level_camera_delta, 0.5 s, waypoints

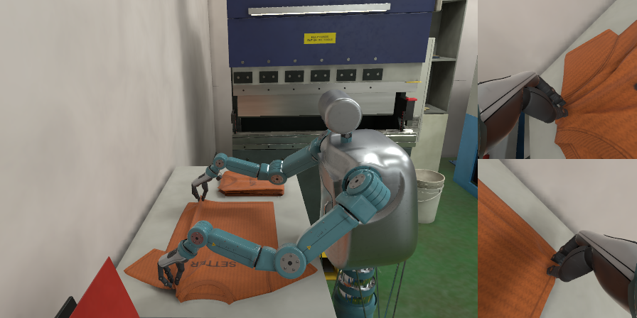R -216 774 1559, -4 100 0, -100 -4 5, 0, tips 16 34 125, 22 48 125, 6 49 125. L -245 773 949, -3 100 0, 100 3 -4, 1, tips 15 -33 125, 21 -49 125, 2 -49 125. Base. Camera 811, -1 34 94, 100 3 0

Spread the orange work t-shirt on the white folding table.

R500442501500500508499t503533486i496479489m499490494 L500442500500500508499t503466485i497521489m503510494
